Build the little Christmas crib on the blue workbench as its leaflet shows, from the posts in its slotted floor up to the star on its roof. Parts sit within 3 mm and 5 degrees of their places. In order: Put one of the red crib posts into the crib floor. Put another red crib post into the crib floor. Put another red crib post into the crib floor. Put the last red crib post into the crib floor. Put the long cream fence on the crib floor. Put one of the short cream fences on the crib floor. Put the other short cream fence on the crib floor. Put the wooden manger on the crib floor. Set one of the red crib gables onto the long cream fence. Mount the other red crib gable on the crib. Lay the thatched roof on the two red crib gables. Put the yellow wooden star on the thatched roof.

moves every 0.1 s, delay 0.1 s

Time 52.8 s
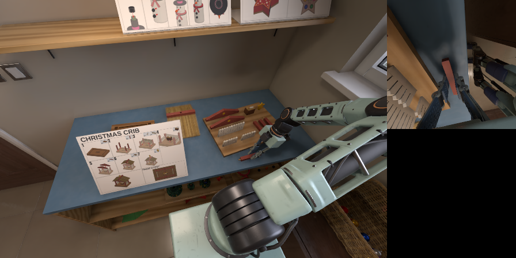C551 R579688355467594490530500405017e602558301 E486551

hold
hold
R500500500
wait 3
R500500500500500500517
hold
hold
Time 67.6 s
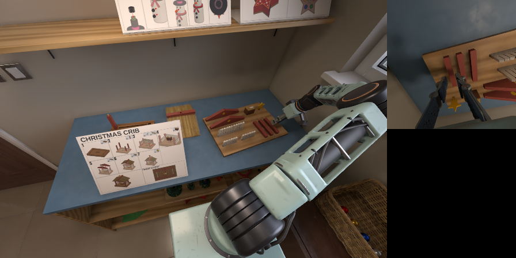C551 R621673402487594532407500463026e597561313 E486551

R499500501
R499505502
R498514503
R497519504
R498519505
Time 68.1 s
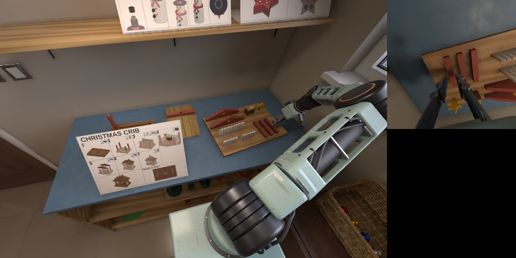C551 R621677403487594531407500463026e597564315 E486551

R499515504
R499512503
R499508502501500499474
hold
hold
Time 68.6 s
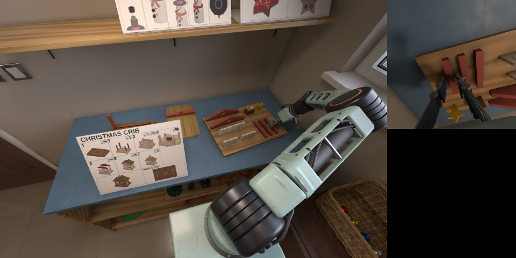C551 R620684405488594532407500463022e597568317 E486551

hold
hold
hold
R501495499500499500500
R501485498500497500500
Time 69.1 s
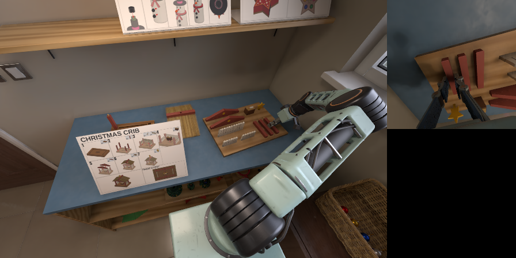C551 R620683404488594532407501463017e597568316 E486551

R499477494500492500500
R495476487501486501500
R489480479501480503500
R484483470502476504500
R480487465502473504500
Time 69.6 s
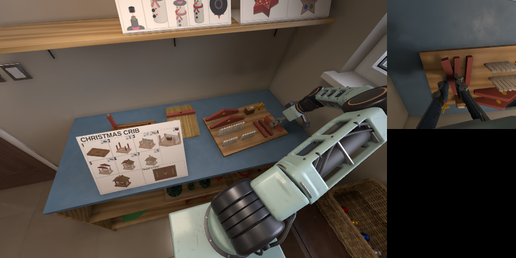C551 R616672395477593529422500438017e600561307 E486551

R477490463502472504500
R476494462502472504500
R475498462501472504500e509501477
R473503462501472502500
R471510464500472500500
